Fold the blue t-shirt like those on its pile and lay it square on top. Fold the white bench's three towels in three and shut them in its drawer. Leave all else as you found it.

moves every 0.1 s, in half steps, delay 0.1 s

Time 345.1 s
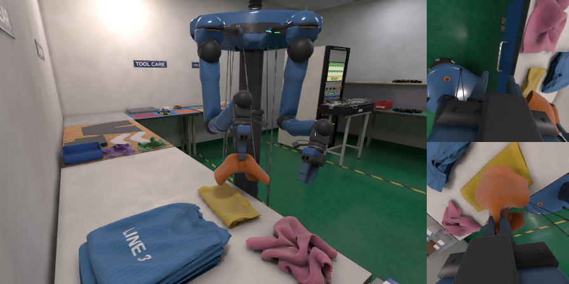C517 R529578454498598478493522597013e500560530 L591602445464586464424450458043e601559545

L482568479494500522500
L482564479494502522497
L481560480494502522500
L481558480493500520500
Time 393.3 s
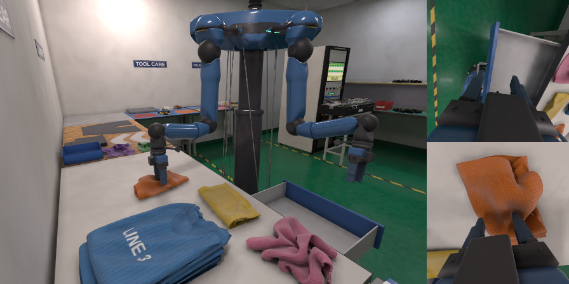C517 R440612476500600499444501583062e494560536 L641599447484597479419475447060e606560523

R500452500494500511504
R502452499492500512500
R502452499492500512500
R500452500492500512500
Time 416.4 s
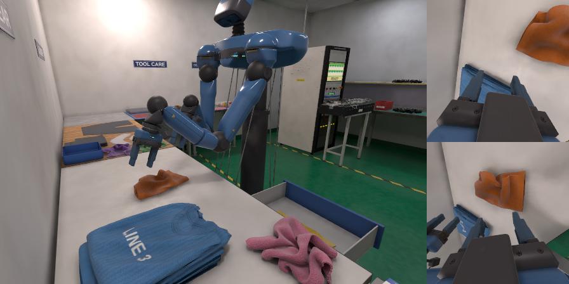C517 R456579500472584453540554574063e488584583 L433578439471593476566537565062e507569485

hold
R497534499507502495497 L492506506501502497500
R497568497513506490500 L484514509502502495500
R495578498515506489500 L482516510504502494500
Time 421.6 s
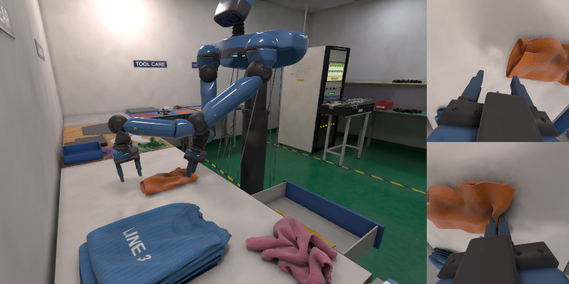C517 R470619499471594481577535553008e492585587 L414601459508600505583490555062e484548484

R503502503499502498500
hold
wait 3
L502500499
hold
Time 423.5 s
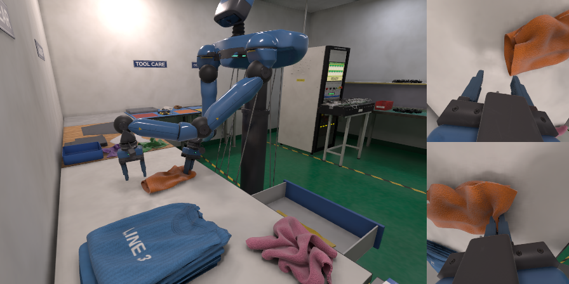C517 R465619508477594475564535568008e493585598 L418602462509600503596491527062e488553487

R482504519502484499500 L507502506500520500500
R482504519504484498500 L508502508500518500500
R479504518504484498500 L508502508500518500500
R478506516502484499500 L508504508500520500500
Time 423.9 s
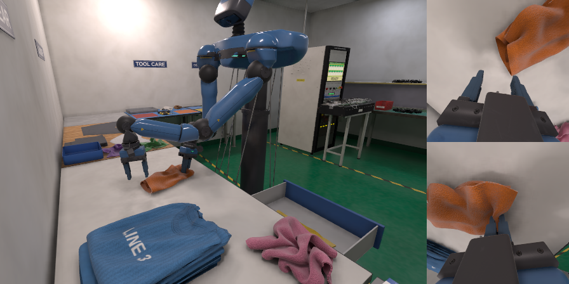C517 R462619511481594473556533576008e493585601 L420603464509600502599491512062e489555488

R478506516502482499500 L506504508501520502500
R478506516504484498504 L506502508501520502500
R485506511507490497500 L508502508500520500500
R493506505509496496515 L508504508500518500500
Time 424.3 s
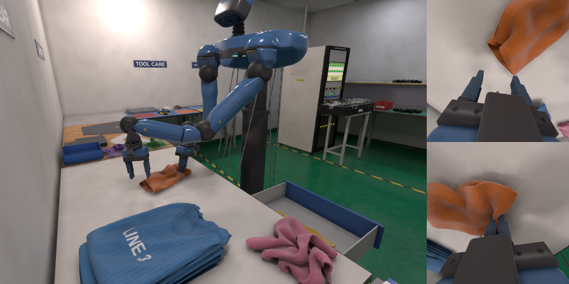C517 R458620515485595473547531582008e494585603 L422603466508600500600492497062e491558490

R499506503 L508504508500518500500
R500506504506500499526 L505502507500520500500
R504506509511500495500 L505502507500520500500
R505506513518500490536 L508504508498518501500
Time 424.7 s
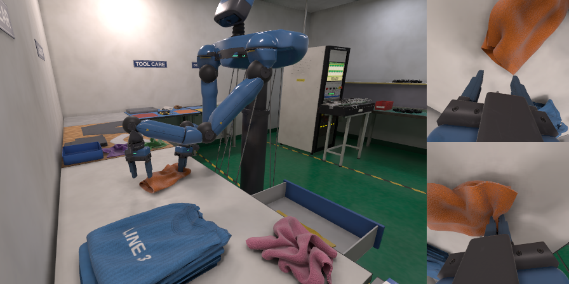C517 R458620515487596477547527584008e493585601 L423604467508600499598492482062e493560491

R505506513518500490500 L508504508500518500500
R505504511514498492538 L508502508501520502500
R504502509510498493500 L508502508501520502500
R506502508509500496520 L508504508500518500500
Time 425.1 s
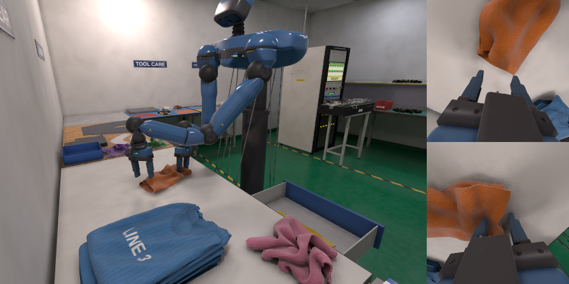C517 R459620518493599487548514586053e492585596 L425605469507600498594493467062e495562493

R507502510507500497500 L508502508500518500500
R505500511506500498500 L508502508500520500500
R505500513 L508504508500520500500
R507502510504500498500 L508504508500518500500
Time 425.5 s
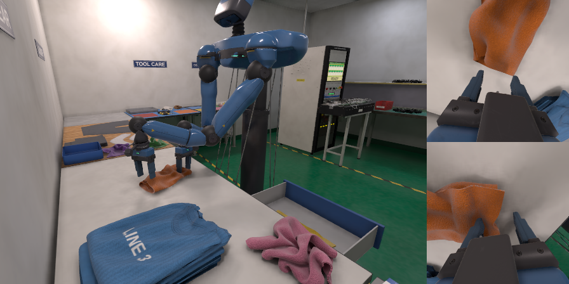C517 R460620520495600492549510587066e491585595 L427605471506600497588493454062e497564494

R503502507 L504500505
R502502504 L501500502500502500500
L500500500
hold
L500498500
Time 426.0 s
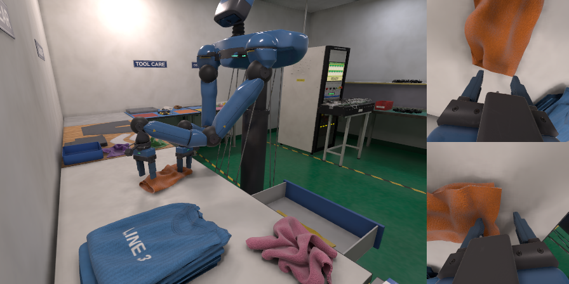C517 R461620521496600493549509587066e492585596 L427606471506600496585493448062e499565495

R501492502e500490500 L500488500e500490500
R501474502e500472500 L500472500e500474500
R500460500e499460498 L500460500e500462500
R500454500e498458496 L500454500e500458500
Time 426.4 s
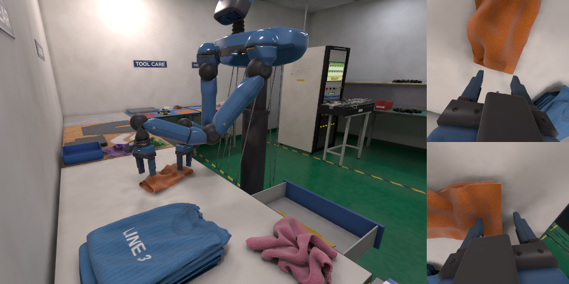C517 R461616521496600493549508587066e492583596 L427601471506600496585493448062e498563495

R500458500e499460498 L500456500e500460500
R500468500e501460502 L500468500e503462501
L500486500
R500498500
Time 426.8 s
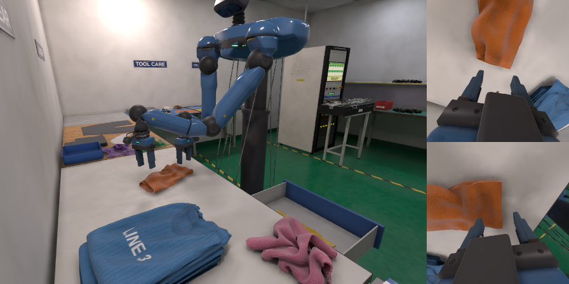C517 R461608521496600493549508587066e492574596 L427593471506600496585493448062e498554495

hold
hold
hold
R491498504499484498500 L487502521
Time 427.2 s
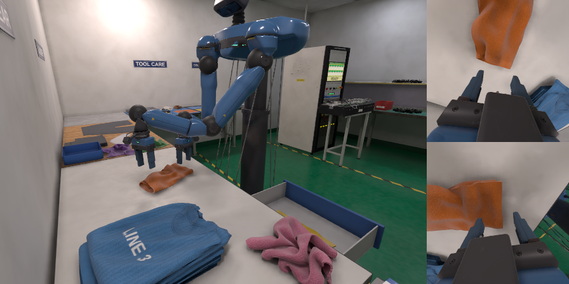C517 R461608521496600493549508587066e492573596 L427593471506600496585493448062e499553495

R483498505497470499497 L473506540497502499497
R479500507497466499500 L471510545497502497500
R479500507498464501500 L472512542498500496500
R480500504498464501500 L474514537498500496500
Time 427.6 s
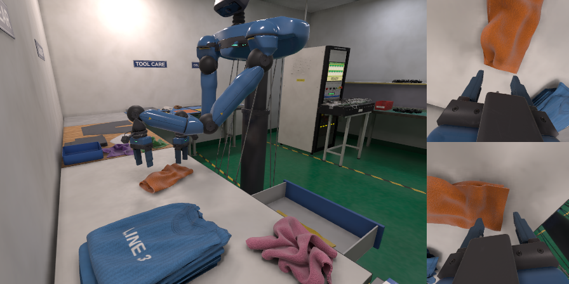C517 R457608522498600491529509595066e492573596 L422595479508600495585491448059e495551498

R482500503497464499497 L477516534
R483500505497464499500 L480518530499500498500
R483500505498466501500 L481518528498500496496
R484502504498466501500 L485520521
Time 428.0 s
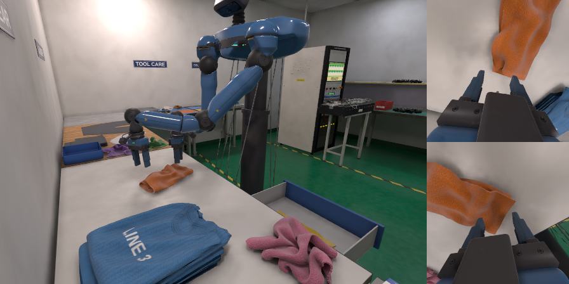C517 R453608524502599489501511599062e491573596 L417599487510599494584488448055e491547501

R486502504500464500500 L486522519497500499500
R486502504499464498497 L490524517497500497500
R486500504497464499500 L490524513498500496497
R489500505498466501500 L493524509499500498500
